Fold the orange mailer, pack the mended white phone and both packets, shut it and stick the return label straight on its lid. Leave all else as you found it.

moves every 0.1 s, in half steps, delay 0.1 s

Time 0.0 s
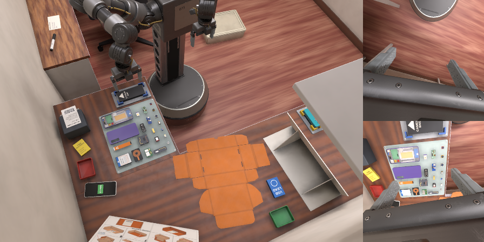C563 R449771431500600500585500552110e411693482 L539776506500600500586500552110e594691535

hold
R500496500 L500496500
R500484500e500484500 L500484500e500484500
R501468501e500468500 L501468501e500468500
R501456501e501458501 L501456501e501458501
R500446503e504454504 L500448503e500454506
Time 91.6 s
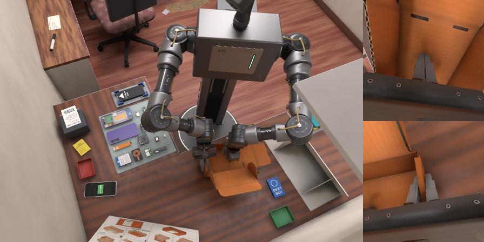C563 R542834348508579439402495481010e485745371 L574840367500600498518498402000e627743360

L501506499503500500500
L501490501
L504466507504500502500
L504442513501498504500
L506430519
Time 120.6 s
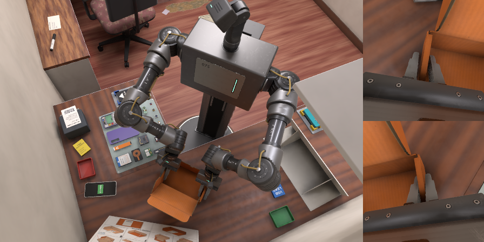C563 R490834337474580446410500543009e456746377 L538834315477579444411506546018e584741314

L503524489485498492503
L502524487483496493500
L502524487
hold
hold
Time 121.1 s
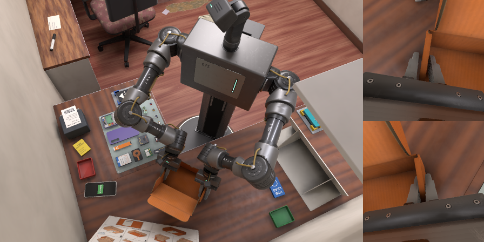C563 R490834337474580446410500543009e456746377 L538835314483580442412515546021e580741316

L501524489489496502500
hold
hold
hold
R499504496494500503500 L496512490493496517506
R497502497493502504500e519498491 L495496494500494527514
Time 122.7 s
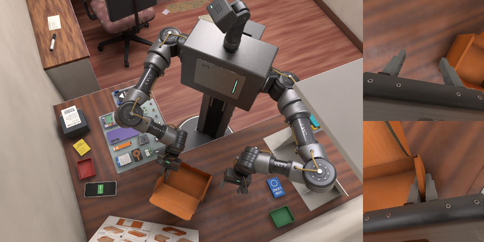C563 R491834336475579444408500540009e456745376 L572818320484595474402489520072e629724310

R500506476494474503500 L627520518527470494500
R503506476496474501500 L625520516527470494500
R503504479493478501500 L625520516527470494500
R501504483493484501500 L625520516527470494500
R498504489493490501500 L625518516527470494500
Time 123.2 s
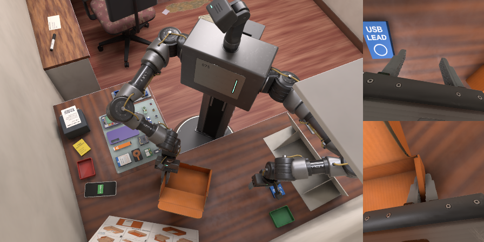C563 R492834331488579440402500520009e448742380 L607823324493600496401493489072e666728324

R496504493493496501515 L617520516526472496500
L576530510516482497500
L530536503506492497500
L506524500
hold
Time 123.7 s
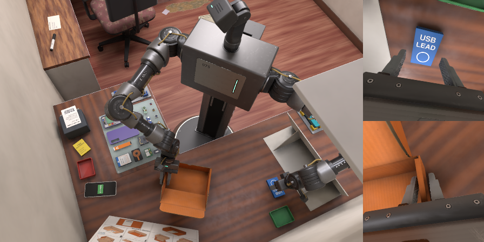C563 R492834330490578438401500516024e447742381 L631830328495599513405499468072e683732339

hold
hold
hold
hold
hold
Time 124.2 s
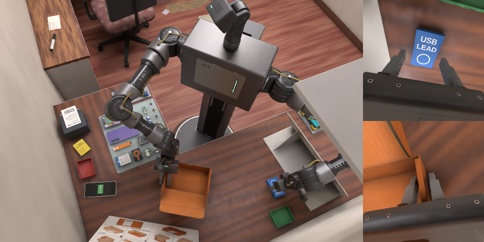C563 R492834330490578438401500516024e447742381 L631831328495599513405500468072e683733339

hold
hold
L499500499
hold
hold
R501480513497498500510 L499500499
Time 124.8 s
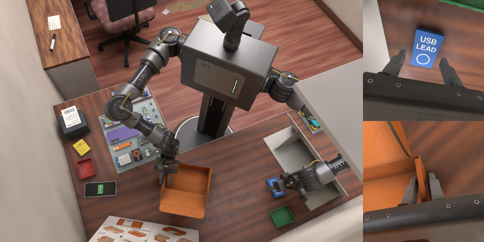C563 R492834330490578438401500516024e447742381 L631831328495599513405500468072e683733338

R503452527497498500540e497462497
R498424540496502501540
R488414549499508499540
R453436540508528490536
R414468527516548485500e466448525
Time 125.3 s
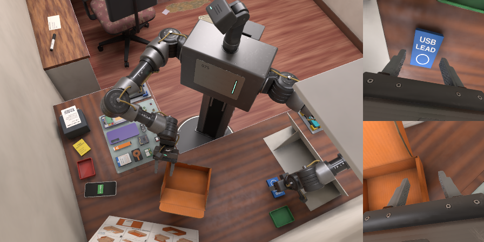C563 R490818339489578438402502520068e446730381 L631831328495599513405500468072e683733339

R391490507519558483500e453464537
R383502490519560480500e448482541
R384506478519560480500
R388504472518558481500
R392506470518558481500
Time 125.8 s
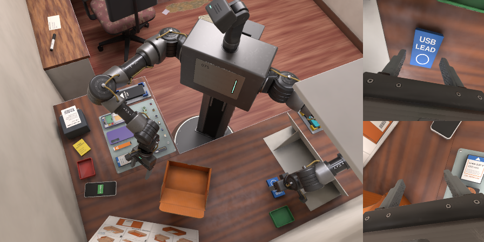C563 R461816338477590463428509569083e434723391 L631831328495599513405500468072e683733338

R394508469516558482500
R394508469516556482500
R395508468516554482500
R411514473514548485500e531516469
R426518478512538489500
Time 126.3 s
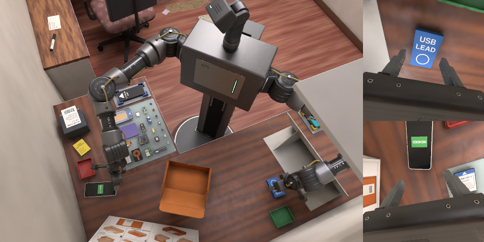C563 R432819330482598491475504597083e433726391 L631831328495599513405500468072e683733338

R436524480509530492500
R447544483504516496500
R454558485
R465552488499500501500
R478536493e538550485
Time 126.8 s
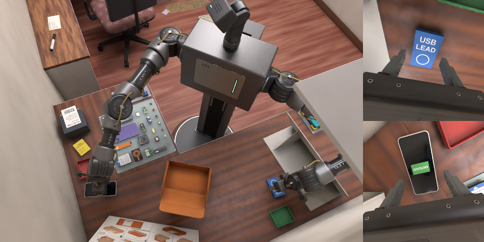C563 R417830325487599499493500600083e447739381 L631831328495599513405500468072e683732338

R490518495e519524491
hold
hold
R499500501
hold
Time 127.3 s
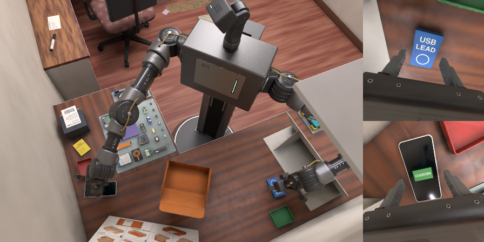C563 R415833324486599499492500600083e452745379 L631831328495599513405500468072e683732338

hold
hold
hold
R501498501
R500498503
hold
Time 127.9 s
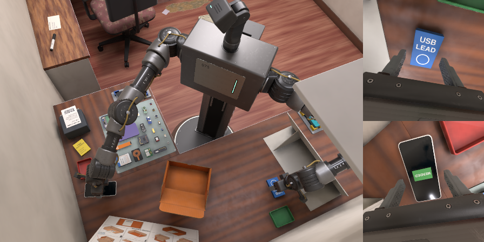C563 R415833324486599499492500600083e451745379 L631831328495599513405500468072e683732338

hold
R500502500500500500503
R499518499
R497534497
R496532496
R496520496500500500477
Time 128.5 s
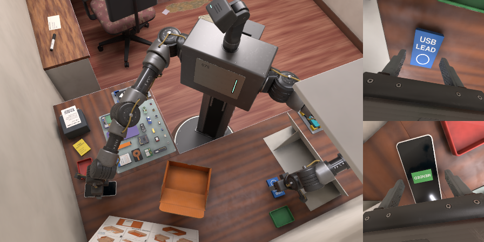C563 R415836324486599499493500600086e454749378 L631831328495599513405500468072e683732338

R499510499
hold
hold
hold
hold
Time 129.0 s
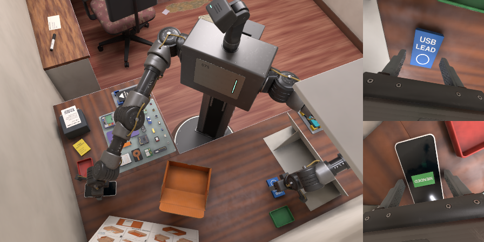C563 R415839324486599499493500600076e457753378 L631831328495599513405500468072e683732338

hold
hold
R499500501500500500492
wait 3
R504484502
R510464505
R518436505
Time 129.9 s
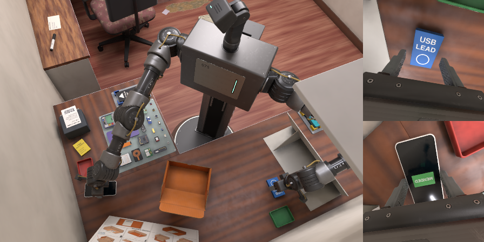C563 R415838324486599499493500600068e456752378 L631831328495599513405500468072e683733338

R528416510
R546414515501502499500e433412533
R568426522e447420531
R591450529500506500500e466432525 Le501500499
R606474534500508500500e482448516
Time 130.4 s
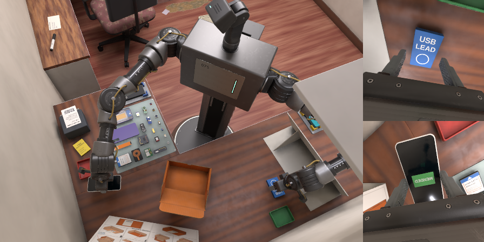C563 R425819327486599499493500600068e440731385 L631831328495599513405500468072e683733338

R611492537501508499500e501466501
R611496537503508497500e515472492
R611496537501510499500e525470486
R611496537501510499500e531478480
R614494534501508499500e545472473
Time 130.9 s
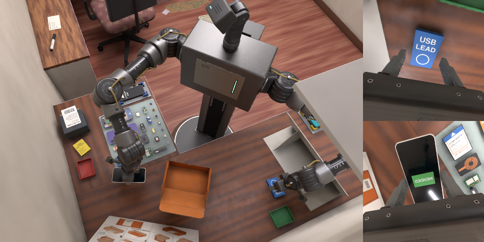C563 R454815336485599499501501600068e441720385 L631831328495599513405500468072e683733339

R616496530501508499500e554482467
R614500519501510499500e560496465
R615502502501510499500e583492458
R615504490501510499500e597494455
R614504483501510499500e594508461 L500500500
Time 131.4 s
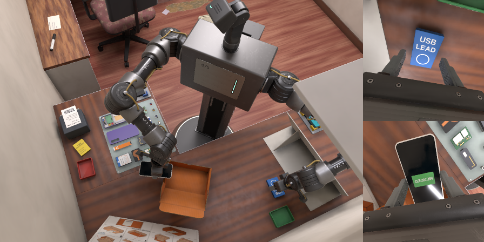C563 R485815341486599501510500600068e457716376 L631831328496599513405500468072e683733339

R614506480500510500500e598516465
R613508479500510500500
R593514484
R566520489
R536516495
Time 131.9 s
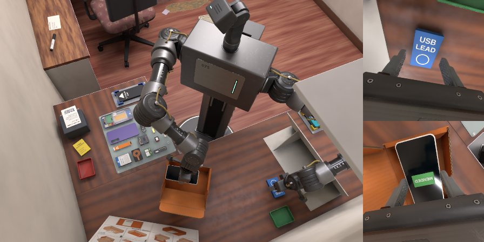C563 R515817336486599503518499598068e483720368 L631831328495599513405500468072e683733339

R511506498
R500500500
hold
hold
R500512500
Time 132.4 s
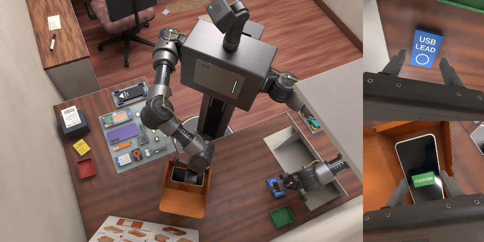C563 R520819335486599503518500598068e487723367 L631831328495599513405500468072e683733339

R499530501
R499546501
R499556501
R500556503
R500550503
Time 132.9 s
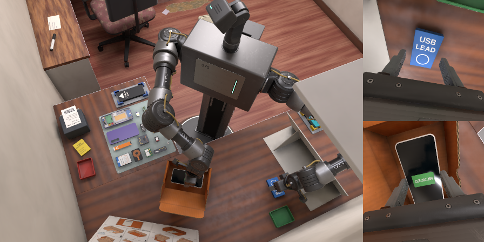C563 R520829335486599503518500598068e488730366 L631831328495599513405500468072e683733339

R500538500
R500524500
R499512501
R499506501500500500513
hold
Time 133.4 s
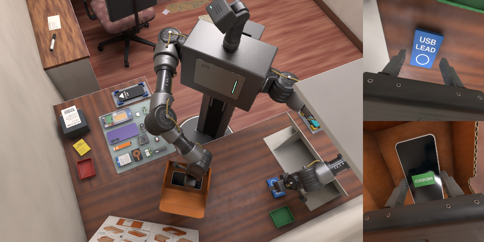C563 R520838335486599503518500598068e490737366 L631831328495599513405500468072e683733339

hold
hold
hold
hold
R501468501e497470500
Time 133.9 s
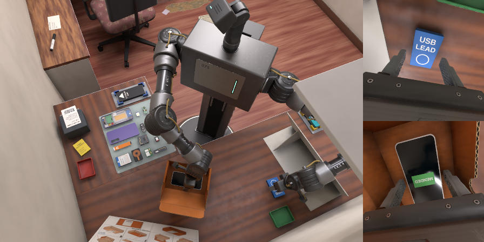C563 R520839335486599503518500598081e490737366 L631831328495599513405500468072e683733339

R498434504500500500492e487444498
R488410508e467430503
R472404514499504499500e454428509
R437428522499510499500e424442517
R402464529500514497500e395466527
